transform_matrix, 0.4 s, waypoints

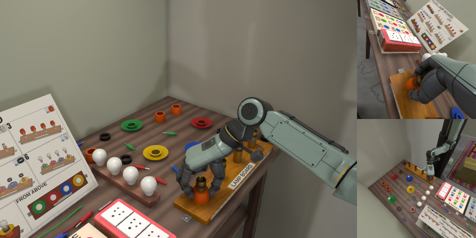R 438 -91 896, 0 0 -100, 95 32 0, 37, tips 20 28 148, 31 83 150, 8 85 150, -13 51 68. Base. Camera 304 496 1447, 28 -83 -48, -94 -33 1
matrix: -0.321 0.947 -0.002 0.438 0.947 0.321 -0.001 -0.091 -0.001 -0.002 -1.000 0.896; gripper: 0.037; thumb: 0.020 0.028 0.148; index: 0.031 0.083 0.150; middle: 0.008 0.085 0.150; ring: -0.013 0.051 0.068
base: 0.000 0.000 0.000

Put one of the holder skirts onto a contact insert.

matrix: -0.321 0.947 -0.003 0.438 0.947 0.321 -0.002 -0.091 -0.001 -0.004 -1.000 0.898; thumb: 0.021 0.028 0.148; index: 0.031 0.085 0.150; middle: 0.008 0.086 0.150
